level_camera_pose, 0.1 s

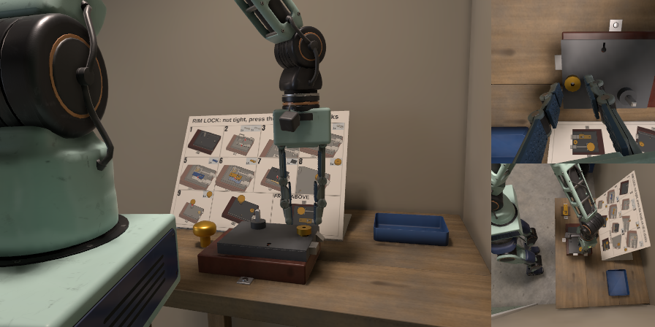R 93 203 680, -1 100 0, -100 -1 9, 38. Base. Camera 304, -1 16 99, 100 5 0
R523551420499600500400499509038 B500500500

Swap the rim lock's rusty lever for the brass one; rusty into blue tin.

hold
